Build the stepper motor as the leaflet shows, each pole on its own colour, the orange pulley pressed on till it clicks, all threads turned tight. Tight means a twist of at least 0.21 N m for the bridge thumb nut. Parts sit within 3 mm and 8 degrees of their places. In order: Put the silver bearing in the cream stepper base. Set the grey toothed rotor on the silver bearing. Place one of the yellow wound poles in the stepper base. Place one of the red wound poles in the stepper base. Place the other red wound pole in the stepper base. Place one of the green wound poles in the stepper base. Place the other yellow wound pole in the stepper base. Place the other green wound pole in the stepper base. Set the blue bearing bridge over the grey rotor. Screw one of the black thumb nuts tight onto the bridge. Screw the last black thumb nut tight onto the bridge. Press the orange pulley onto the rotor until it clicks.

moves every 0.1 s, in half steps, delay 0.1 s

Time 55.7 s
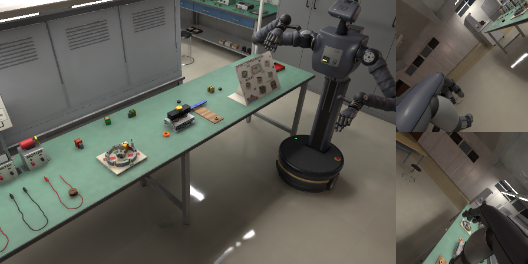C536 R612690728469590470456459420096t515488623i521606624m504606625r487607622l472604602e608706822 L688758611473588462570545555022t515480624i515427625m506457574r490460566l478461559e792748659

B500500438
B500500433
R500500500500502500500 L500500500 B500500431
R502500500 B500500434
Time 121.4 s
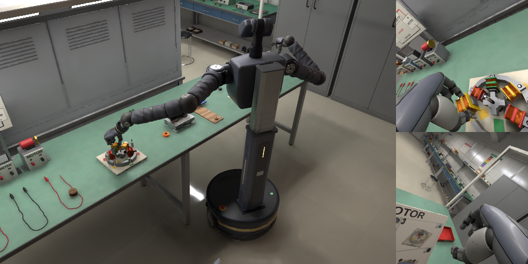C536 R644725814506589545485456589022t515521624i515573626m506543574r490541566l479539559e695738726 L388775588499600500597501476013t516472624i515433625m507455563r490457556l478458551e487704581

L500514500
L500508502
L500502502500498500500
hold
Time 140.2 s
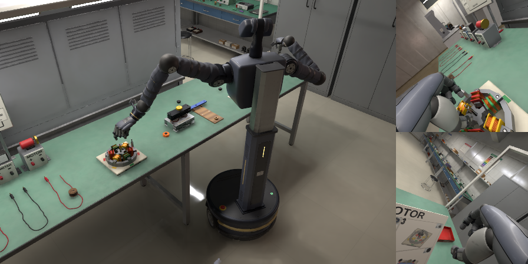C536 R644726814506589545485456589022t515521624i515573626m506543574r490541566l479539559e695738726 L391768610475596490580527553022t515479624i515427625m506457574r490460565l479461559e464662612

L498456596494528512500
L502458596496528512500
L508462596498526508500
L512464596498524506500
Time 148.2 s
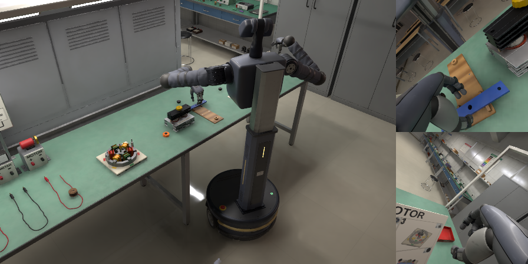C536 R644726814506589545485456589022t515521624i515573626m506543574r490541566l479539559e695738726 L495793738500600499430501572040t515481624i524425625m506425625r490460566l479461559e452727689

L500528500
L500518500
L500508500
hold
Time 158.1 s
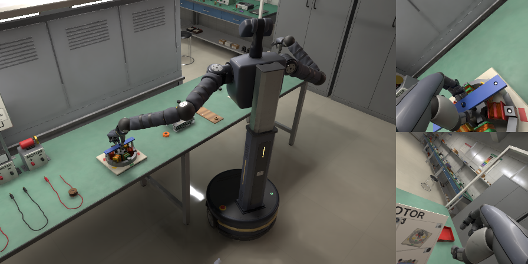C536 R644726814506589545485456589022t515521624i515573626m506543574r490541566l479539559e695738726 L390780600496600500572503431022t515473624i524435625m506435625r490457556l478458551e484714584

hold
L502506502
L500512500
L500514500t502475491i498512496
L500514500
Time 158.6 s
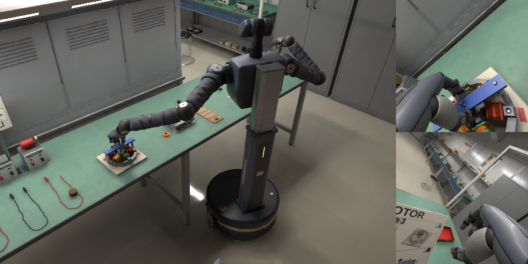C536 R644726814506589545485456589022t515521624i515573626m506543574r490541566l479539559e695738726 L390782600496600501572503431022t515473624i524435625m506435625r490457556l478458551e483715585

L500510500
L500506500
hold
hold
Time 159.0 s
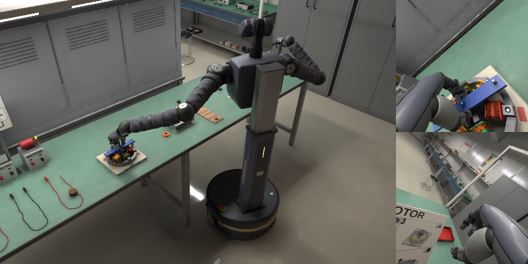C536 R644726814506589545485456589022t515521624i515573626m506543574r490541566l479539559e695738726 L390784601496600501572503431022t515472624i523435625m506435625r490457556l478458551e483716585

Lt501482494i499510497m499510496
Lt500494499i500503499m500503499
L502498500t500501500i500499500m500499500
Lt500502500i500498500m500498500
L500498500t500502500i500497500m500497500
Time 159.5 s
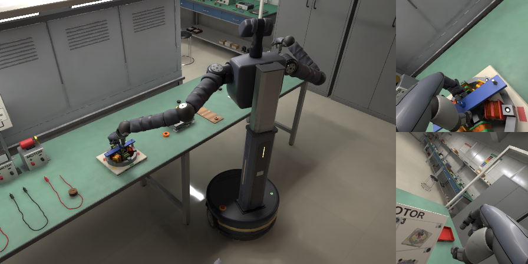C536 R644726814506589545485456589022t515521624i515573626m506543574r490541566l479539559e695738726 L391784601496600500572503431026t515475624i524434626m506434626r490457556l478458551e483716585

L500496500t500503500i500496500m500496500
L500492500t500506500i500493500m500493500r500501502l501502503
L500488500t500505500r500502506l500501503
L500472500r500501504l500501504e504476494
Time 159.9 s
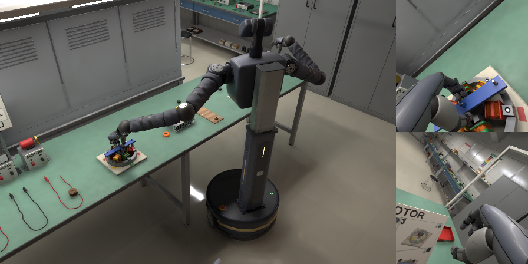C536 R644726814506589545485456589022t515521624i515573626m506543574r490541566l479539559e695738726 L391783601496600500572503431036t515479624i524428626m506428626r490458558l478459553e483715585

L502458504t500501500
L506460526494508502500r500500502
L510470552488516504500l501500502
L514472574484522506500r500500502
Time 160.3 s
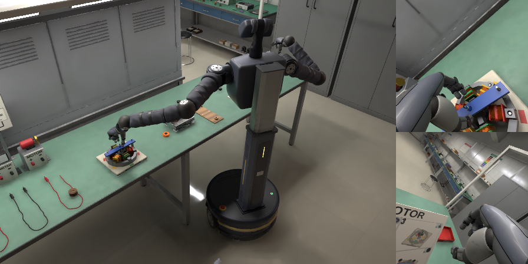C536 R644725814506589545485456589022t515521624i515573626m506543574r490541566l479539559e695738726 L391775604495600497569502428040t515481624i524426625m506426626r490459562l478460556e485708583

L516468586482526508500r500500502
L520468594482526508500r500500502l500500502
L524470598484526508500
L528472598484526506500r500500501l500501501
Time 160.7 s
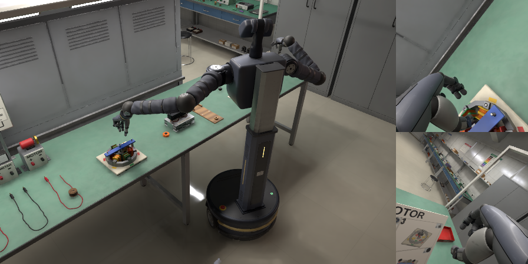C536 R644726814506589545485456589022t515521624i515573626m506543574r490541566l479539559e695738726 L395768623488598485554494416040t515481624i524426625m506426626r490459565l478460558e483697583

L530472600484526506500r500501501
L530476602486526506500
L532478602486526506500l501500501
L536480602488526506500
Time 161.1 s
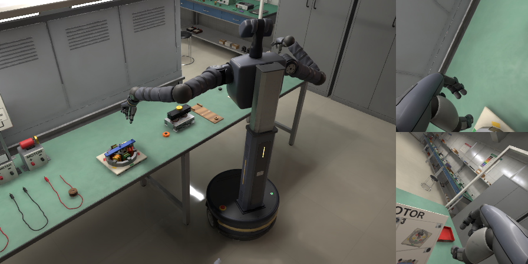C536 R644726814506589545485456589022t515521624i515573626m506543574r490541566l479539559e695738726 L401763642480595478539487409040t515481624i524426625m506426626r490460566l478461559e479690587

L538482600490524506500
L540484598490522506500
L542486598490522506500
L544490598492522504500
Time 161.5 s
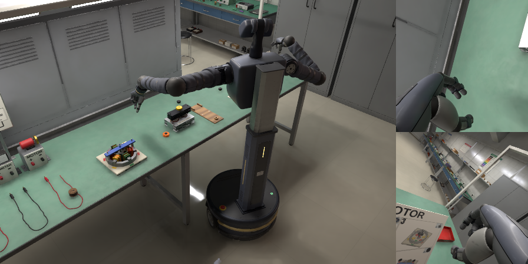C536 R644726814506589545485456589022t515521624i515573626m506543574r490541566l479539559e695738726 L410759667470592473521479404040t515481624i524426625m506426626r490460566l479461560e469684596

L546492596494522502500
L548494596494522502500e452524544
L546496588494520504500
L528496554498512502500
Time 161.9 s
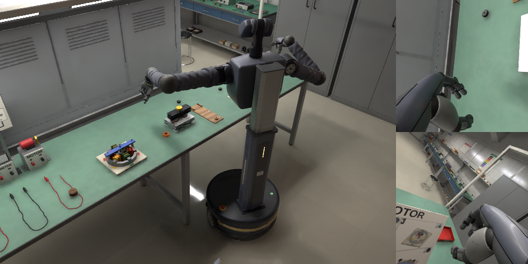C536 R644726814506589545485456589022t515521624i515573626m506543574r490541566l479539559e695738726 L419757686464590474507475404040t515481624i524426625m506426626r490460566l479461560e461687603

L510500518500504500500
hold
hold
hold
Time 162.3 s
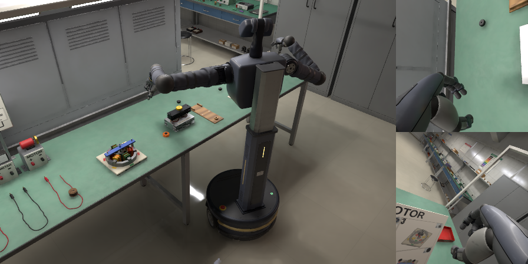C536 R644726814506589545485456589022t515521624i515573626m506543574r490541566l479539559e695738726 L422757693461589475502474404040t515481624i524426625m506426626r490460566l479461560e457689607

hold
hold
hold
L498500498
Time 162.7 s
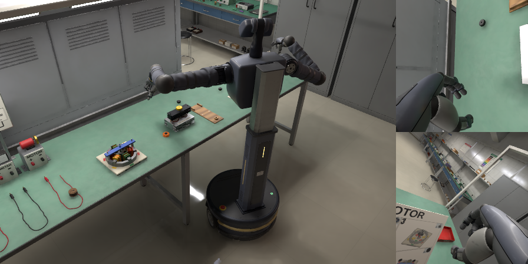C536 R644726814506589545485456589022t515521624i515573626m506543574r490541566l479539559e695738726 L422757693462589475502474404040t515481624i524426625m506426626r490460566l479461560e457689607

hold
L500500500
hold
L514498522498506500500
L536498560496514500500
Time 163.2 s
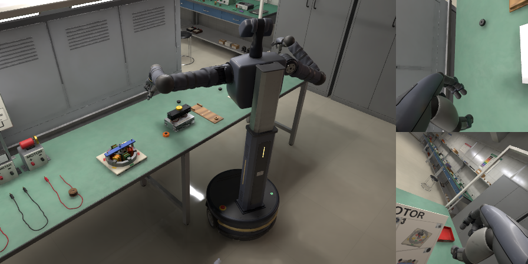C536 R644726814506589545485456589022t515521624i515573626m506543574r490541566l479539559e695738726 L422757693461589475502474404040t515481624i524426625m506426626r490460566l479461560e457689608

L550502586496518502500
L556504592496520502500
L560504590496520500500
L562504588498518500500
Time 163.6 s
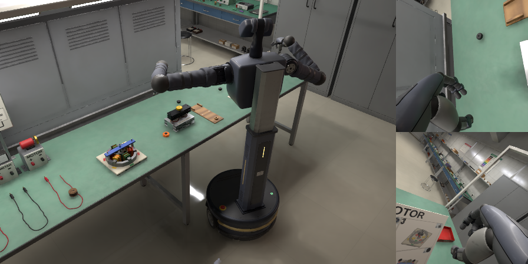C536 R644726814506589545485456589022t515521624i515573626m506543574r490541566l479539559e695738726 L433757711457588478488471405040t515481624i524426625m506426626r490460566l479461560e447697623

L562506586500518498500
L564508584500518498500
L566510584500516496500
L568512582500516496500e488532594
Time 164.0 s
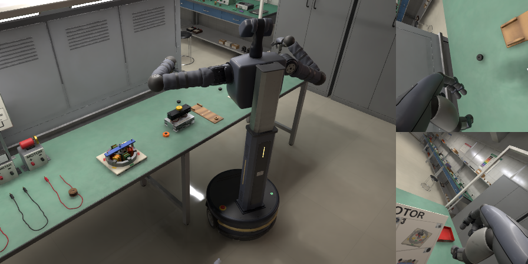C536 R644725814506589545485456589022t515521624i515573626m506543574r490541566l479539559e695738726 L446758728456588483477470407040t515481624i524426625m506426626r490460566l479461560e443704638

L568514580500516496500
L570514578502516496500
L572516574502516494500
L574516574502516492500
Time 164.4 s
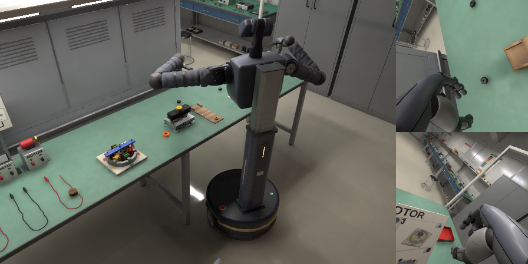C536 R644726814506589545485456589022t515521624i515573626m506543574r490541566l479539559e695738726 L463762748457590488463471412040t515481624i524426625m506426626r490460566l479461560e442713663

L576518572502516492500
L576518570502514492500
L576520570502514490500
L578520568502514488500
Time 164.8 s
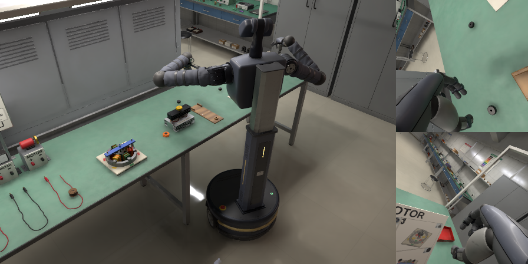C536 R644726814506589545485456589022t515521624i515573626m506543574r490541566l479539559e695738726 L480766765462592494452474416040t515481624i524426625m506426626r490460566l479461560e447719682

L580522564502512488500e534518572
L580522564502512488500
L580522562502512488500
L582526560502512486500
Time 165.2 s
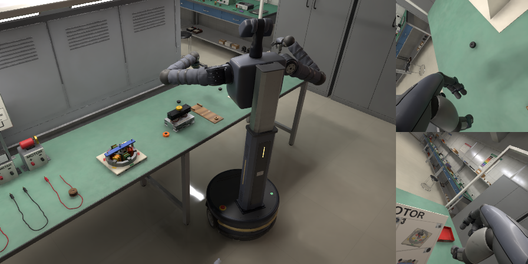C536 R644726814506589545485456589022t515521624i515573626m506543574r490541566l479539559e695738726 L498771779470595497442480421040t515481624i524426625m506426626r490460566l479461560e456724698

L582526558502510484500
L582526558502510484500
L584526556502510484500
L586528554502510482500
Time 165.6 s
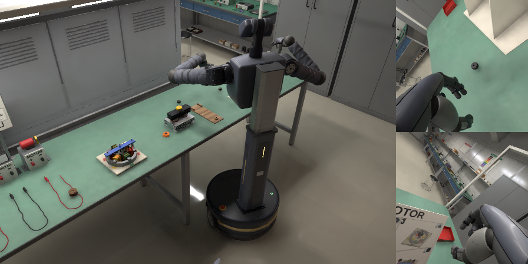C536 R644726814506589545485456589022t515521624i515573626m506543574r490541566l479539559e695738726 L517777792481598500434487426040t515481624i524426625m506426626r490460566l479461560e468730710

L582528552500508482500e562518544
L578526548500508484500e564514542
L568524540500506486500e558514532
L552520530500504488500
